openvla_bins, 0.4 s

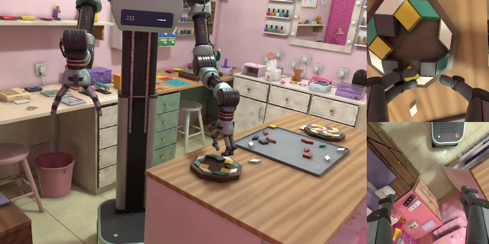R -359 -38 1192, -8 94 33, 97 0 24, 126, tips 0 -75 146, 12 74 147, -12 74 147. L 154 126 1427, -8 94 33, -47 -33 82, 38, tips 0 29 130, 12 -26 131, -12 -26 131. Base. Camera 629, 8 -94 -33

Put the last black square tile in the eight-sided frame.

128 128 128 128 128 128 255 128 128 128 128 128 128 128 128 128 175 108 174 129 132 130 82 128 127 128 128 128 128 128 128 128 128 128 128
